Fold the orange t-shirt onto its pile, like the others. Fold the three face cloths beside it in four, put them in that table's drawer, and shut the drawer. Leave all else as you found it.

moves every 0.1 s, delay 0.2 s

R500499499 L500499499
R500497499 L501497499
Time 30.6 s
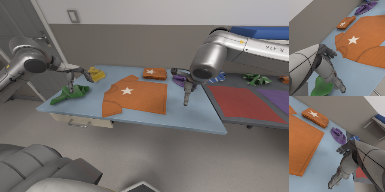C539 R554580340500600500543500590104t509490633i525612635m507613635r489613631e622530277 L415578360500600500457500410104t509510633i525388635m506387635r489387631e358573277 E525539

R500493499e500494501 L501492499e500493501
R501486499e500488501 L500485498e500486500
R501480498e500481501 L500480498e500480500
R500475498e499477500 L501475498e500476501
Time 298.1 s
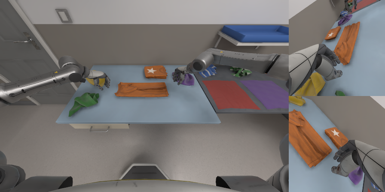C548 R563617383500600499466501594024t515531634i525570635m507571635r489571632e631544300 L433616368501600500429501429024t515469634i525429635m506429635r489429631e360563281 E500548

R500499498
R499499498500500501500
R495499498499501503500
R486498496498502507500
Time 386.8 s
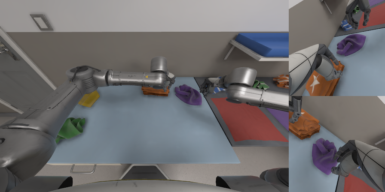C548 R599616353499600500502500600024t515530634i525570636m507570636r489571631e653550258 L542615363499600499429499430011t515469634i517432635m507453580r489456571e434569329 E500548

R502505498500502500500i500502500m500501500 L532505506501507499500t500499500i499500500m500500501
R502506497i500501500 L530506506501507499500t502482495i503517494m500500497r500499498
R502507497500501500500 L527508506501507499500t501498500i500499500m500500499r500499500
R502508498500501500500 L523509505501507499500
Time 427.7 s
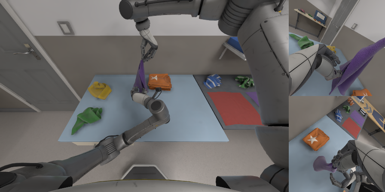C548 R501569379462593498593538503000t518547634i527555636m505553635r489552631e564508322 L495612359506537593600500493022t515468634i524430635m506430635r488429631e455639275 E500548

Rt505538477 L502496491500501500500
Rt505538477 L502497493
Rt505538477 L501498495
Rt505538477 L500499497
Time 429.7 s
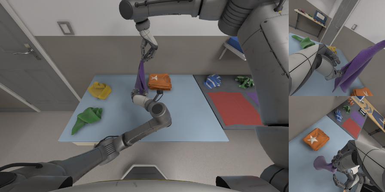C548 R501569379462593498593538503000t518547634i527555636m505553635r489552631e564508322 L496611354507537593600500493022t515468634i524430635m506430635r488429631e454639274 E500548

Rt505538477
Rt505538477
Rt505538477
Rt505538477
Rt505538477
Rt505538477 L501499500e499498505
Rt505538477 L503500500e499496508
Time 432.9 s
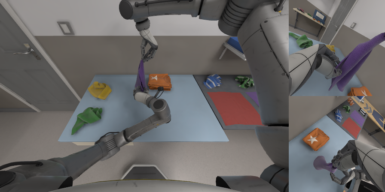C548 R501569379462593498593538503000t518547634i527555636m505553635r489552631e564508322 L498613362507537592600500493012t516463634i525435635m506436635r488434631e455637279 E500548

Rt505538477 Lt501496500i500505500m500505500r500504500
Rt505538477 Lt501496500i500505500m500505500r500504500
Rt505538477 Li500505500m500505500r500504500
Rt505538477 Lt501495500i500506500m500506500r500505500
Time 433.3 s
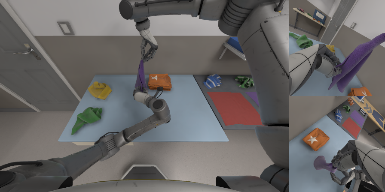C548 R501569379462593498593538503000t518547634i527555636m505553635r489552631e564508322 L497613362507537592600500493003t517460634i525440636m506441636r488439631e454637279 E500548

Rt505538477 Lt501494500i500507499m500506500r500505500
Rt505538477 Lt501493498i499506498m500503498r500505500
Rt505538477 Lt503475490i496515494m500509495r500505500
Rt505538477 Lt505460481i494523490m499514492
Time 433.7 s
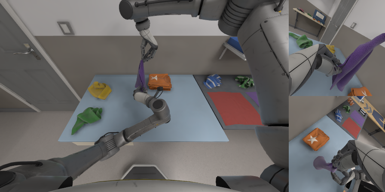C548 R501569379462593498593538503000t518547634i527555636m505553635r489552632e564508322 L497613362507537592600500493001t517461636i526443637m506444637r488444631e454637279 E500548

Rt505538477 Lt507454475i493527487m498517491
Rt505538477 Lt506454475
Rt505538477 Lt506455475
Rt505538477 Lt506456475
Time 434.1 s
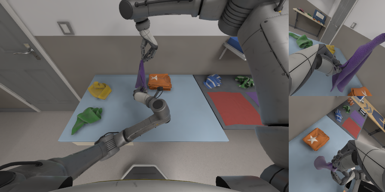C548 R501569379462593498593538503000t518547634i527555636m505553635r489552632e564508322 L497613362507537593600500493000t517459635i525445636m507445636r488448631e454637279 E500548

Rt505538477 Lt506456476
Rt505538477 Lt506456476
Rt505538477 Lt506456476
Rt505538477 Lt506456475
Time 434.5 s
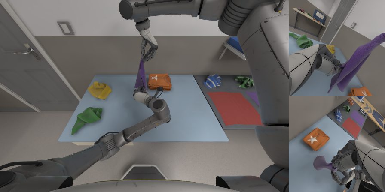C548 R501569379462593498593538503000t518547634i527555636m505553635r489552631e564508322 L497613362507537592600500493000t517458635i526446636m509445636r488449631e454637279 E500548

Rt505538477 Lt506456475
Rt505538477 L498498497500501500500t506456475
Rt505538477 L495496495500502500500t506456476e498503495
Rt505538477 L493495494499503500500t506456476e497505491
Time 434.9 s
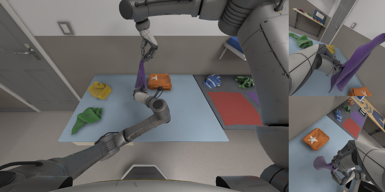C548 R501569379462593498593538503000t518547634i527555636m505553635r489552632e564508322 L497613362507537592600500493000t517458635i526446636m509445636r488449631e454637279 E500548

Rt505538477 L491493493499504500500t506456475e495506490
Rt505538477 L490493493499504500500t506456475
Rt505538477 L490493492499504500500t506456475
Rt505538477 L491493493499505500500t506456475
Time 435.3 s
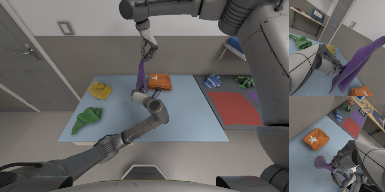C548 R501569379462593498593538503000t518547634i527555636m505553635r489552632e564508322 L495612360511539592599500488000t517458635i526446636m509445637r488449631e453639275 E500548

Rt505538477 L491492493500505500500t506456475
Rt505538477 L492493494500503500500t506456475
Rt505538477 L494496495500502501500t506456476
Rt505538477 L497498497t506456476
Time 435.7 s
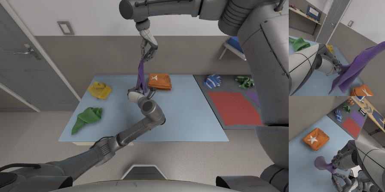C548 R501569379462593498593538503000t518547634i527555636m505553635r489552631e564508322 L491609357517540590598500481000t517458635i526446636m509445637r488449631e448640273 E500548

Rt505538477 Lt506456476
Rt505538477 Lt506456476
Rt505538477 Lt506456476
Rt505538477 Lt506456476
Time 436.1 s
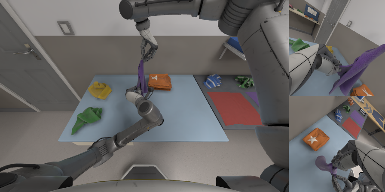C548 R501569379462593498593538503000t518547634i527555636m505553635r489552631e564508322 L490608356519540590598500480000t517458635i526446636m509445637r488449631e446640273 E500548

Rt505538477 Lt506456476
Rt505538477 Lt506456476
Rt505538477 Lt506456476
Rt505538477 Lt506456476
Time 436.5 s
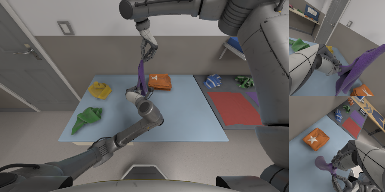C548 R501569379462593498593538503000t518547634i527555636m505553635r489552632e564508322 L490608356518540590598500480000t517458635i526446636m509445637r488449631e446640273 E500548

Rt505538477 Lt506456476
Rt505538477 Lt506456476
Rt505538477 Lt506456476
Rt505538477 Lt506456476
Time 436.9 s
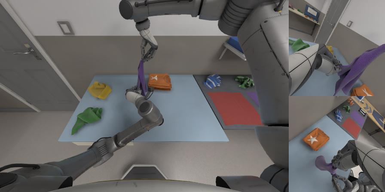C548 R501569379462593498593538503000t518547634i527555636m505553635r489552631e564508322 L490608356518540590598500480000t517458635i526446636m509445637r488449631e446640273 E500548

Rt505538477 Lt506456476
Rt505538477 Lt506456476
Rt505538477 Lt506456476
Rt505538477 Lt506456476
